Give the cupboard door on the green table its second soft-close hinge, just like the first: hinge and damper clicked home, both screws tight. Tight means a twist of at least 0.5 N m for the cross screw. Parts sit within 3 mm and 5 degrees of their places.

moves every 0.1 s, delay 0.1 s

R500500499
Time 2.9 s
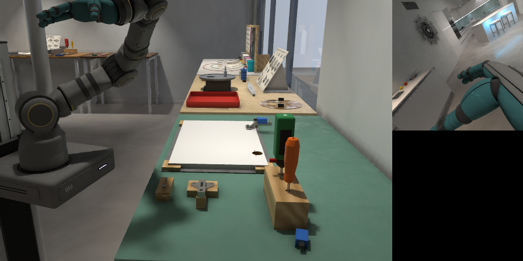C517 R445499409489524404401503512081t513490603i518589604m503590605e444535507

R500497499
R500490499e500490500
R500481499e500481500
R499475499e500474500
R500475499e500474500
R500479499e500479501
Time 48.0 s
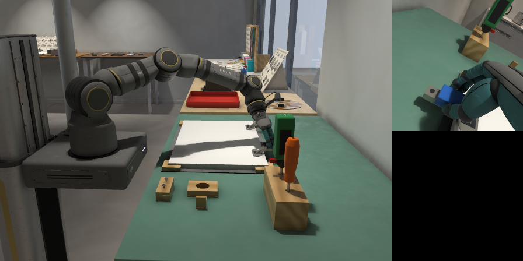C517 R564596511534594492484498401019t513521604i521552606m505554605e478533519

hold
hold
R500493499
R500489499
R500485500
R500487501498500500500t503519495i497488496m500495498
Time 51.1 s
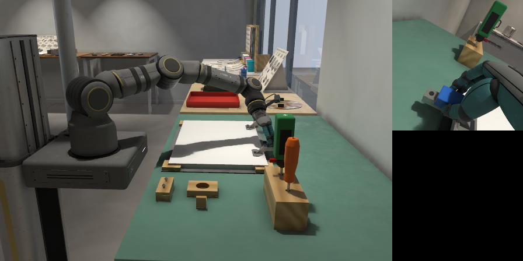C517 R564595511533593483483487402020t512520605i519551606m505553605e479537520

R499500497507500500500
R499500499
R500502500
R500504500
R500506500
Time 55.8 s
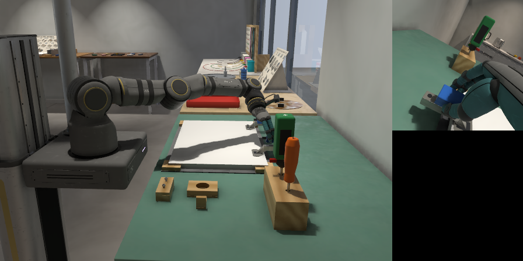C517 R564593513531590469483473405020t513521605i520553606m505554605e484552514

R499505498t502522493i498486495m500493498
R500504499t502518494i498488495m500495498
R500502497499500500500
R500501496t503518495i498488496m499494498
R500500494
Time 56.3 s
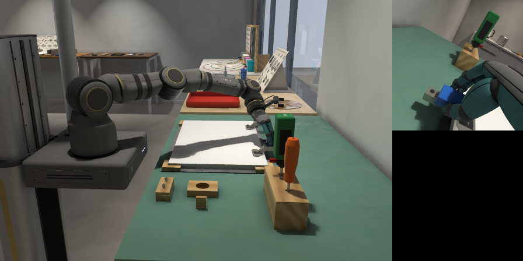C517 R564595513532590471484475404020t512521604i520552605m506554605e481547518

R500499494501500500500
R499499494505500500500
R499500494509500499500
R499500494513500499500t503522494i499487496
R499501494515500499500t503524492i499487495m500493497
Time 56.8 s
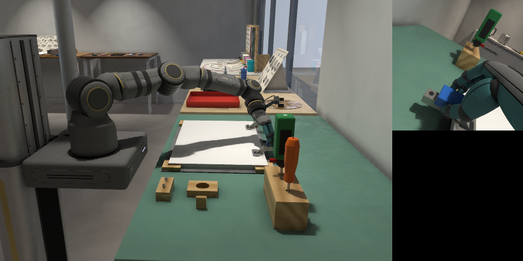C517 R564595511532592477484481403020t512520605i519552606m505553605e479540520

R499501495514500499500t503527491i498486495
R499501496511501499500m500493497
R499500498
R500501500503500500500t503526491i497486494
R500502500
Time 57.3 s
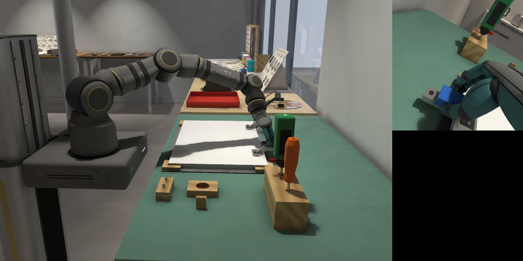C517 R564595511533594491483497401019t512520605i520552606m505553605e477533519

R500504501t503520494i498489495m500496498
R500505500t503519495i499488496
R500505500t503518495
Rt503520494i498486496m499493498
Rt502523493i497485495m499492498
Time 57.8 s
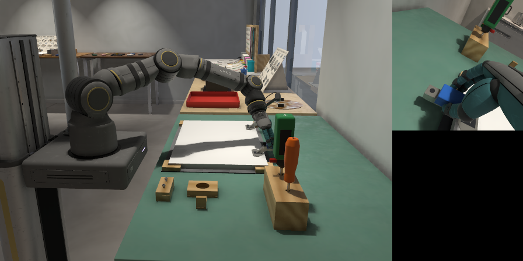C517 R564597511533594492484497401020t513521605i520553606m506555605e478533519

R500501499t502525492i497484494m499491497
R500499499
R500498499
R500497499
Rt502522493i498485495m500493497
Rt502518495i498487496m500494498
Rt502519494i498487495
Rt503521493i497486494m499493497
Rt503524492i497484494m499491497
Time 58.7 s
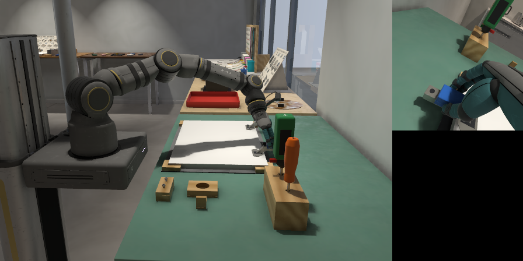C517 R564596511533594492484497401020t512521605i519553606m505554605e478533519

Rt503525491m500491496
Rt502513497i499492498m500495499
R499499500t501500500i501500500m501500500
Rt500499500i500501500m500501500
Rt500498500i500501500m500502500
R500499499t500498500i500502500m500502500
Rt500497500m500503500
Rt500494500i500510499m500507500
Rt500496500i500508499
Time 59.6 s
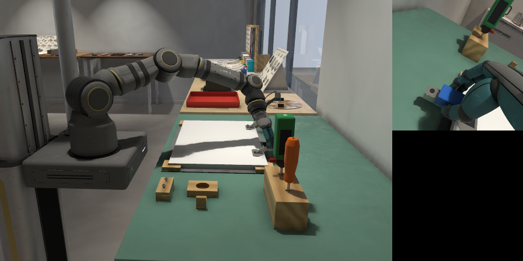C517 R564596511533594492484497401027t512518605i520557606m506559606e478533519

R500494499
R500485499
R497479497500498500500
R492480493500495501500
R487485490499490502500
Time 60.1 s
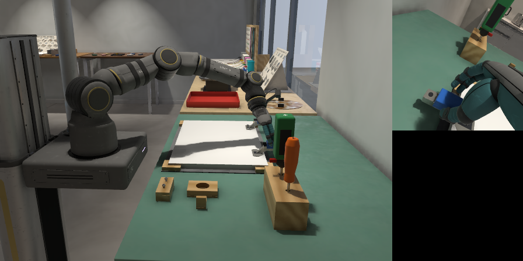C517 R564592511533594492484497401037t512515605i520564605m506564606e477531519

R485491489498484503500
R484496488498479503500
R484498488497477504500
R483500488497476504500
R484500488497476504500t500501500
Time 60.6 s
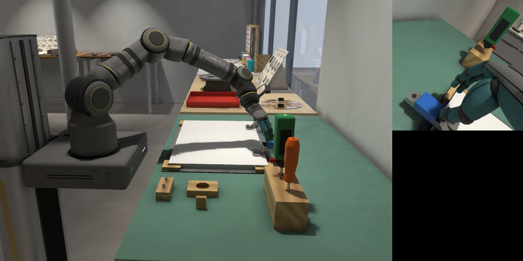C517 R558588507531595498508495400037t512514605i520564605m506564606e467517521

R484500488498476504500
R484500488498476504500
R484500488498476504500
R484500488497476504500
R485500488497476504500
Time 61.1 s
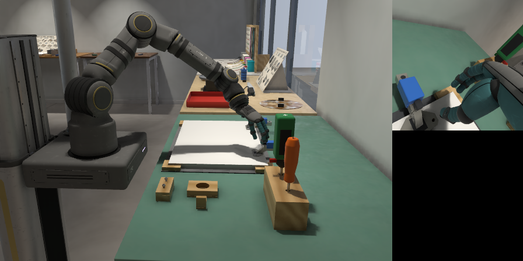C517 R550589502524597505546493412036t512515605i520564605m506564606e457503516

R485500488497476504500
R485501488498476504500
R484500488498477504500
R484500488498477504500
R485500489498476504500
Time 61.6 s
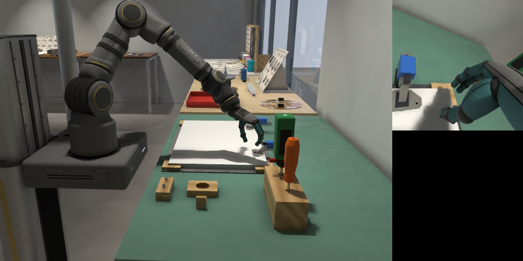C517 R543589497517598508574493434036t512515605i520564605m506564606e452496509

R485500488498476503500
R485500488498476503500
R484500489497476503500
R485500489497476502500
R485500489496476500500
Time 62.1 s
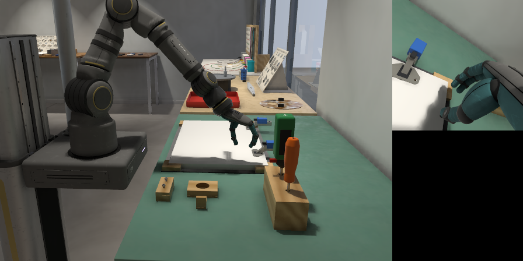C517 R537589493510599509592494461036t512515605i520564605m506564606e450491501

R484501489496477499500
R484501490496477498500e493496494
R484501490496476498500e495496492
R484501489496476499500e497496490
R484501489496476499500
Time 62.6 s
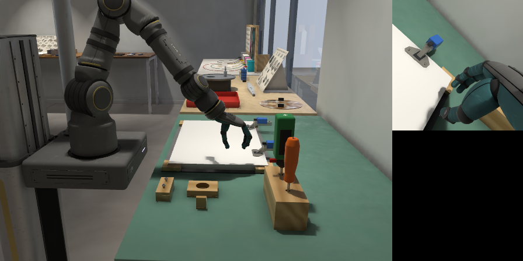C517 R530589489509599505600491500036t512515605i520564605m506564606e447489495

R484501489497476499500
R484501490497476499500
R484501490496476498500
R484501489496476498500
R485501489496476498500
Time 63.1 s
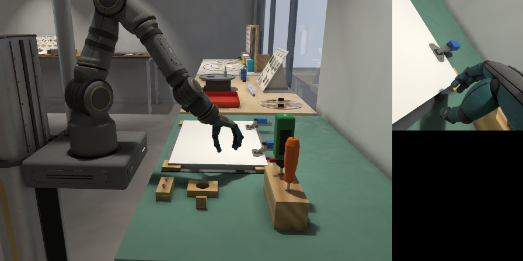C517 R523590484510599502593490535036t512515605i520564605m506564606e447488491

R485501489496477499500
R484502490496477499500
R484502490496476499500
R484501490496476499500e510505502
R485501490496476499500
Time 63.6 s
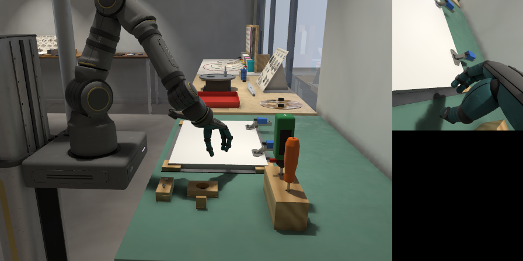C517 R517590480512599500577491563036t512515605i520564605m506564606e449488489

R484501489497478499500
R483502489497480499500
R479502486498483500500
R472503482499485501500
R463504476500486501500
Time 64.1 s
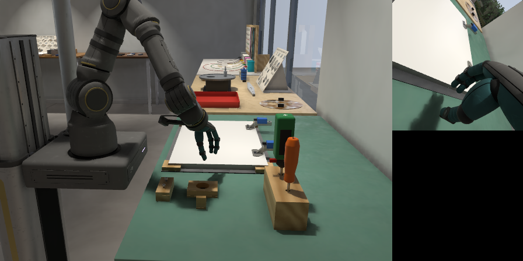C517 R510591476514599499553493584036t512515605i520564605m506564606e453489489

R453506470500485502500
R448507468500485502500
R449507468500485503500
R455506472501487503500
R465505478501489502500
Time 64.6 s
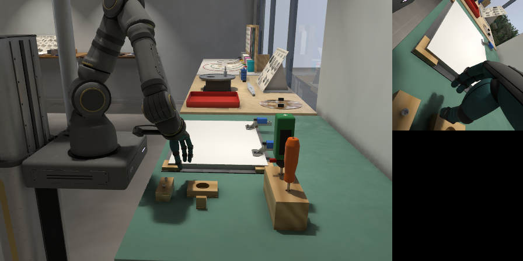C517 R489594463512599502532494595036t512515605i520564605m506564606e457491483

R476503485500493502500
R488502492500496501500
hold
hold
hold
